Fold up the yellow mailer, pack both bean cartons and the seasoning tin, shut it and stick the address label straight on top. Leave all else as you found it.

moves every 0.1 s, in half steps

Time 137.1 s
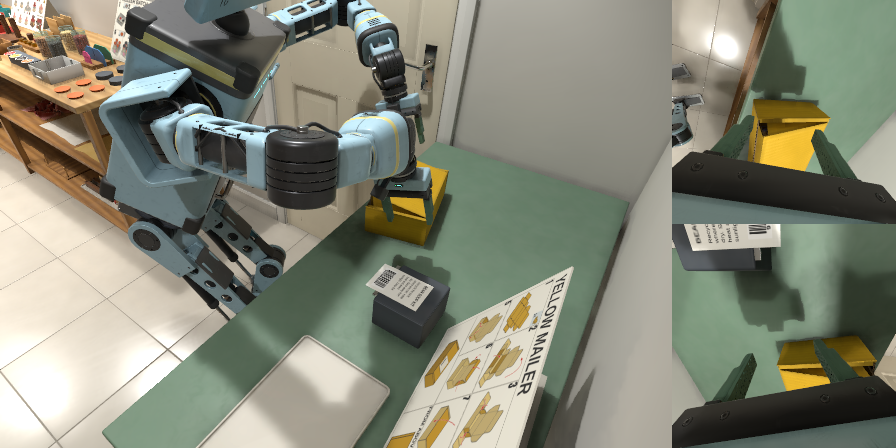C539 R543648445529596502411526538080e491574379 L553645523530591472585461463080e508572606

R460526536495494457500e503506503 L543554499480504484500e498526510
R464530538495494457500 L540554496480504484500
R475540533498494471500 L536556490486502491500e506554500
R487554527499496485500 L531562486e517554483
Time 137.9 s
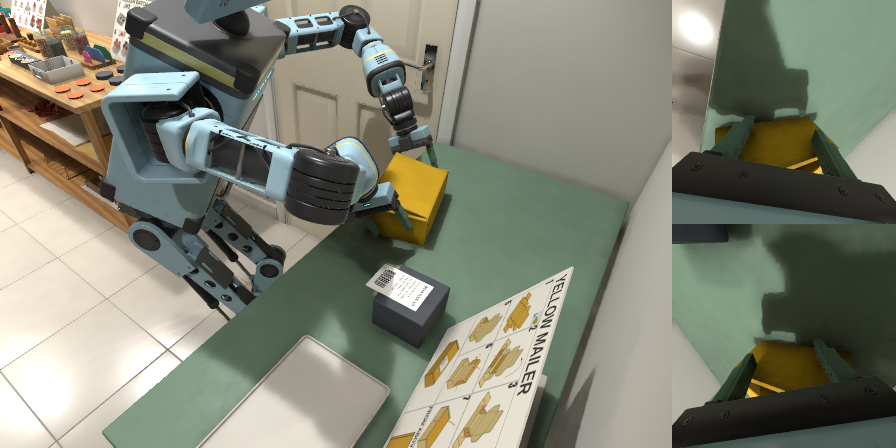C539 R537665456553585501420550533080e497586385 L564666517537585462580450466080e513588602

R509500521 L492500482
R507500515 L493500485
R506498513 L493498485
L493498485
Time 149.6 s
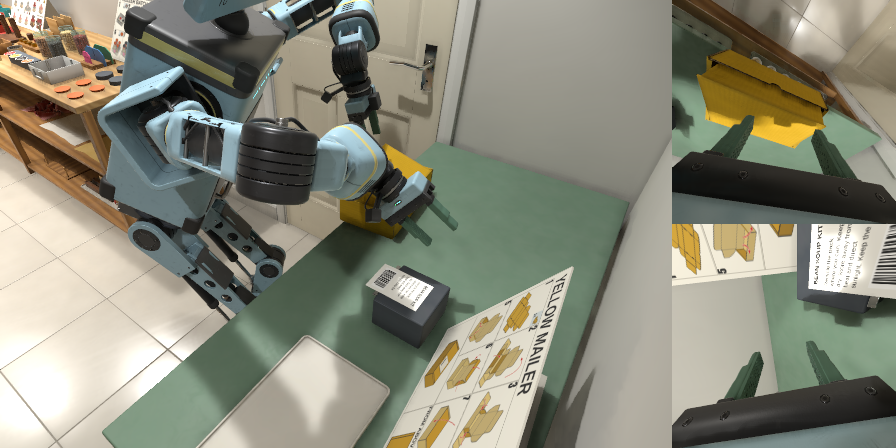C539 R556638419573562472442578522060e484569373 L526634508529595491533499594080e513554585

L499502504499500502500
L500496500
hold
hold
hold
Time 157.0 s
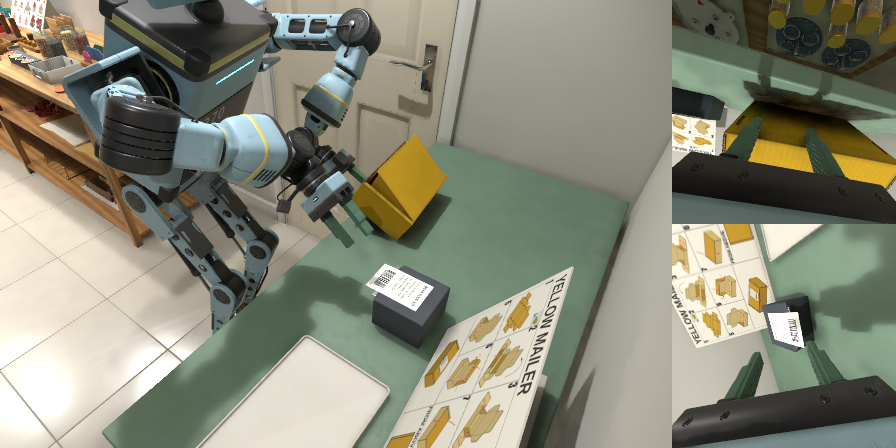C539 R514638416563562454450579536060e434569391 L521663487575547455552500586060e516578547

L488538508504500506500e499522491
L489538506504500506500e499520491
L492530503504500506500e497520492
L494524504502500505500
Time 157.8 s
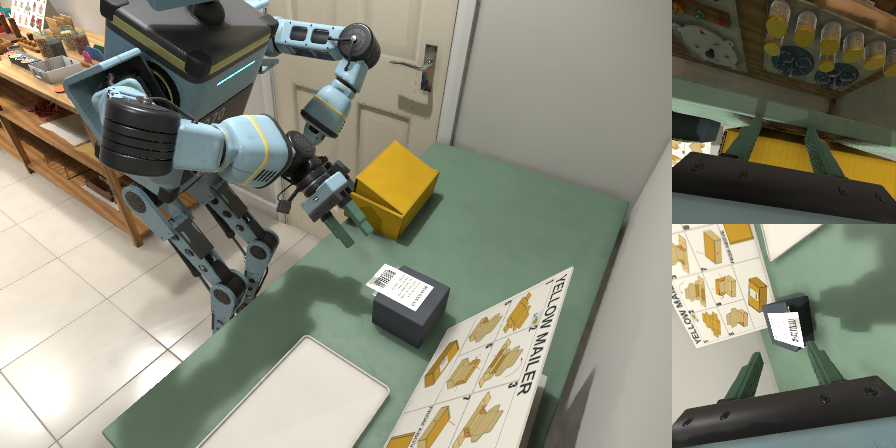C539 R514638416563562454450579536060e433569391 L517674490571556457551500586060e517586547

L486522508e492510482
L486522510e487508473
L485512511
L485498511502500501520
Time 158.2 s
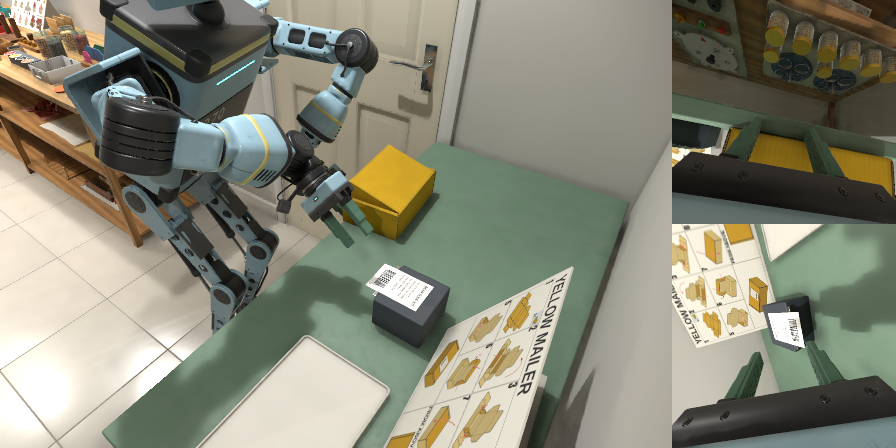C539 R514637416564562454450579536060e433569391 L514678492571556457552500586060e515588543

L492478514508498512500e518478537
L503460514515498523500e529464571
L518464509512500524500e528466579
L530476501510502519500e519482567
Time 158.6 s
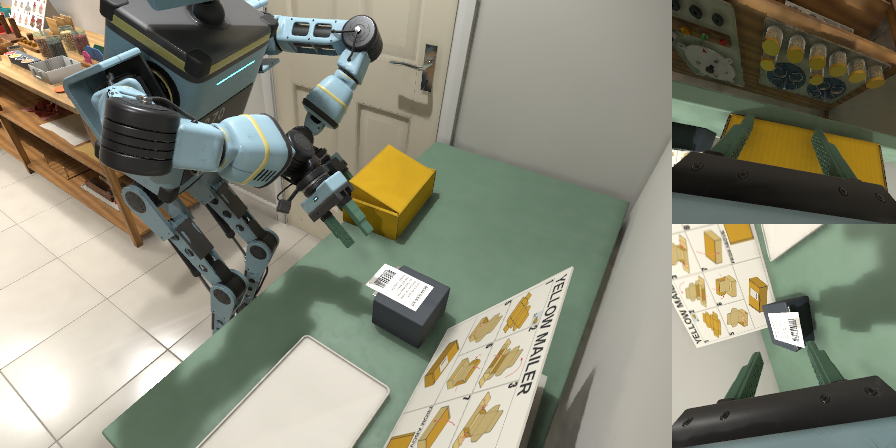C539 R514637416564562454450579536060e433569391 L514672495563568463551500586080e519582554

L538490491506500511500e515498551
L542496484503500508500
L542500480502500505500
L538492480504500506500e503494514
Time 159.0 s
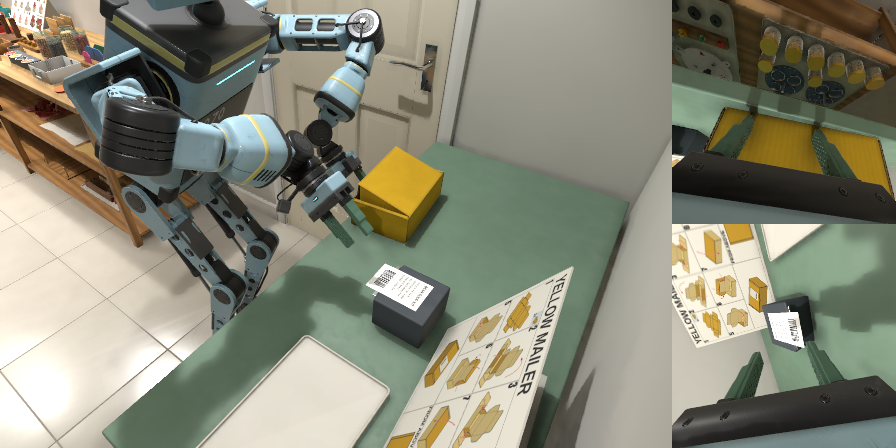C539 R514637416564562454450579536060e433569391 L523671492558573465551500586080e521581562

L519458496511500517500e502468529
L502420511517500528500e498428544
Re500498500 L494400515521500534500e494426549
L498400510523500536500e491436541
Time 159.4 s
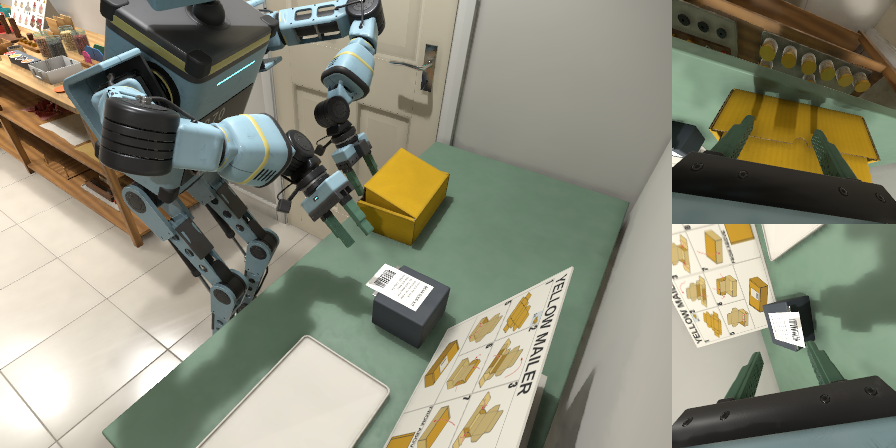C539 R514637416564561454450579536060e433569391 L525656493544586474551499586080e521570570

L518416503524500539500
L538428491522500538480
L551456483518500532500
L553484479513500522500
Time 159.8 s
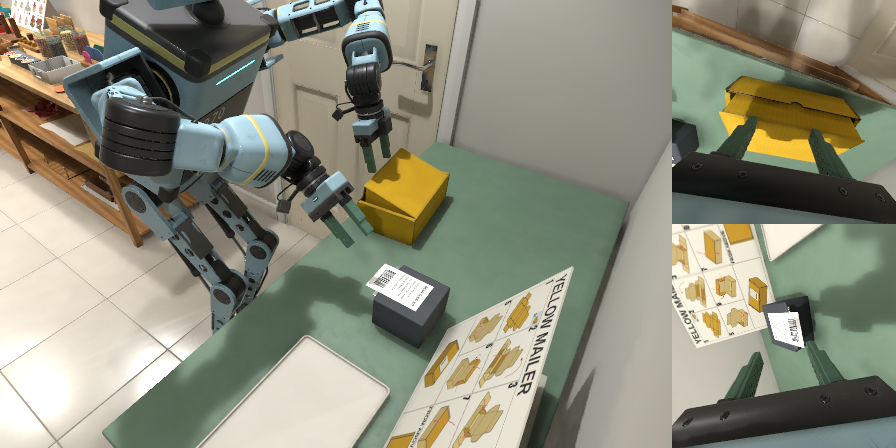C539 R514638416564562454450579536060e433569391 L532641491520597488551500586065e520564571

L535500488506500511500
hold
L500498500500500500500
hold
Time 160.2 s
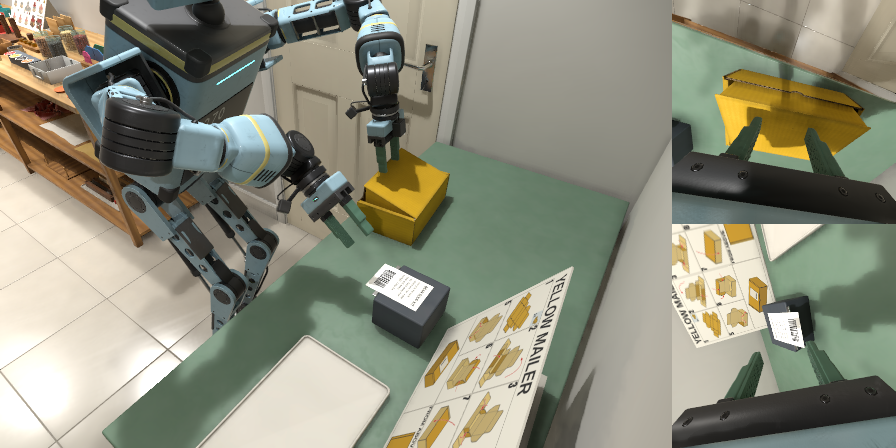C539 R514638416564562454450579536060e433569391 L536640490514599491551500586060e520566569

L500500500
hold
L502504501
L504518501503498503500
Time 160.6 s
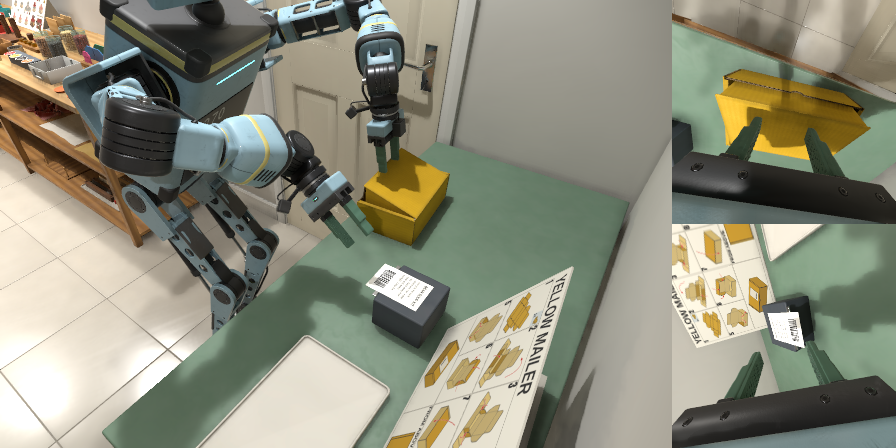C539 R514638416564562454450579536060e433569391 L536641490515598491551500586060e520566569

L504532501504496506500
L502534501
L500526500
L497524501
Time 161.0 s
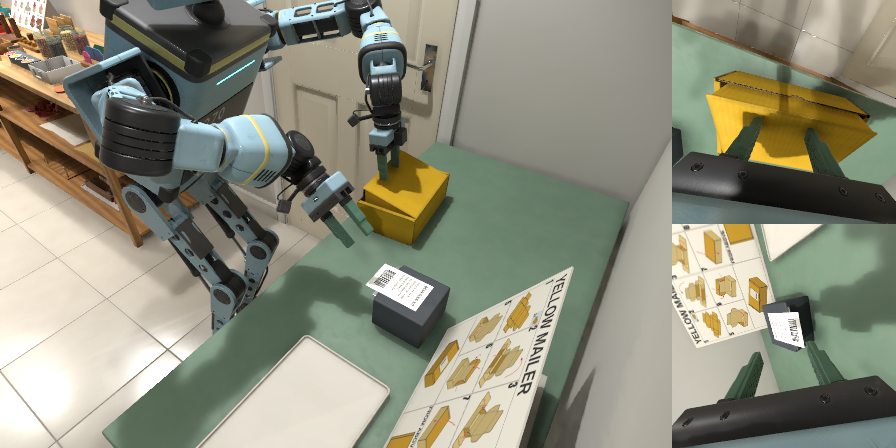C539 R514638416564562454450579536060e433569391 L537647490512599493550500587060e521570567

L497522501
L500514500
hold
hold
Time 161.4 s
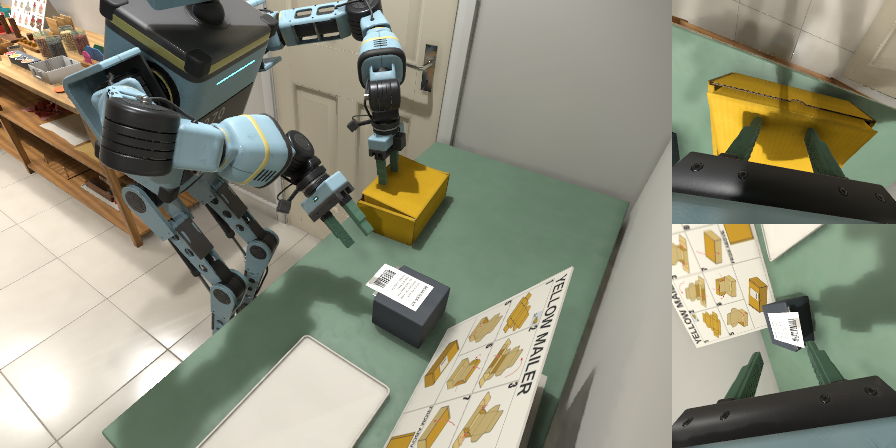C539 R514638416564562454450579536060e433569391 L536650490512599493550500587060e521572567

hold
L500502500502500501500
L500508500503500503500
L500512500502500505500
L500514500502500505500
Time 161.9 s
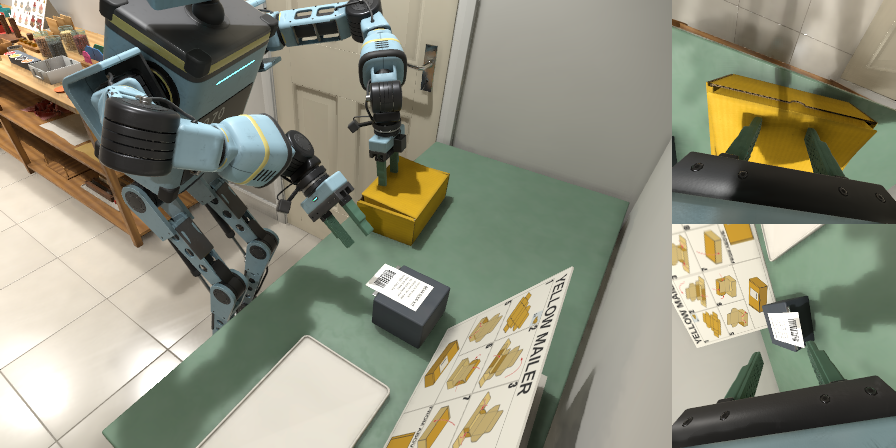C539 R514638416564562454450579536060e433569391 L536651490510599494550500587060e521573566

L500512500503500503500
L500512500503500503500
L500516500502498505500
L500500500500500500500
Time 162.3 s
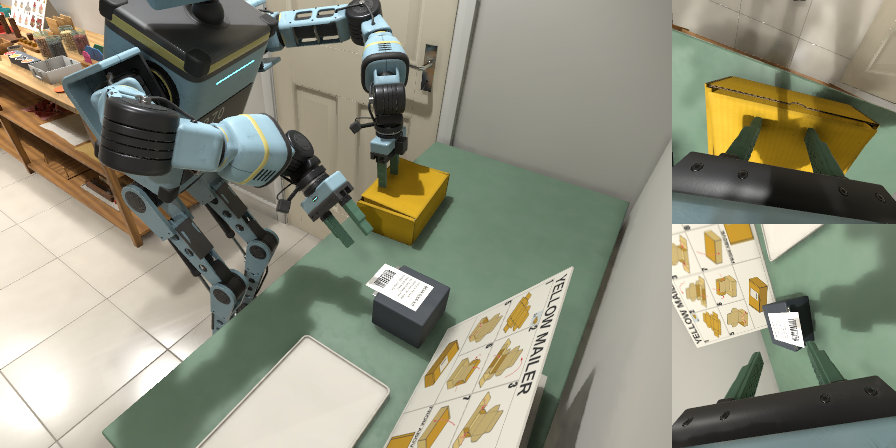C539 R514637416564562454450579536060e433569391 L536652490506600495550501587060e521574565

L500500500501500498500
hold
hold
hold
hold
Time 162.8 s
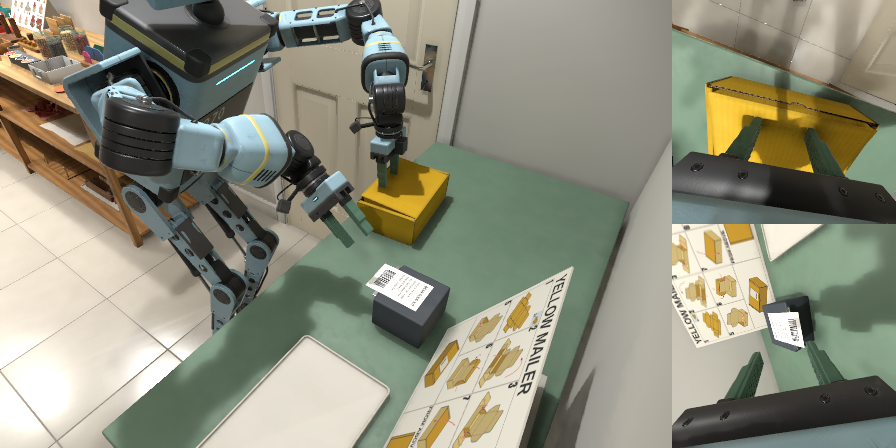C539 R514637416564562454450579536060e433569391 L536652490507600496550500587060e521574565

R535500526525520501540 L492490503498500495500
R570500557550542504540 L485482507494500487500
R585500573560550506540e582506555 L484484509493498485500
R583502574562550505529e574514554 L484494509490498486500
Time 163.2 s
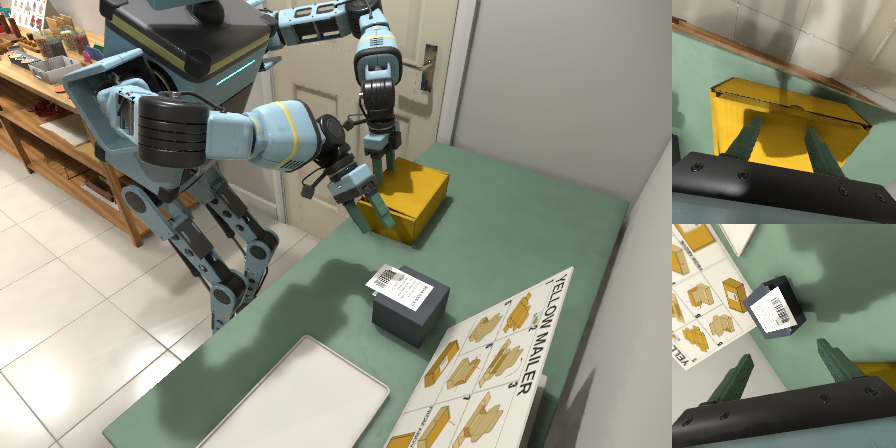C539 R526637426551576460461562568096e445570398 L534649491514599492549499587060e521570568

R581504574559550501500e569522556 L485498507491500484500
R581508574555552502500 L485500507491500484500
R583516579545560500500 L482502508492500486500
R586522584537566497500 L482502508492500486500
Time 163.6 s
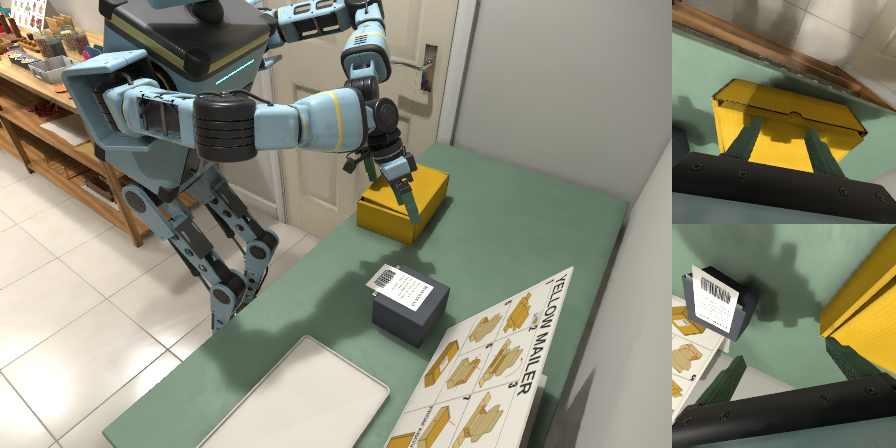C539 R544639442537590477496527596110e461576413 L530649493526596486549499587060e520567571

R579524579529562496500 L486500508492500486500
R570522569524556498500 L486500508492500486500
R558530561522550498500 L487500506494502489500
R546556554518542498500 L487504506492502486500e497492501
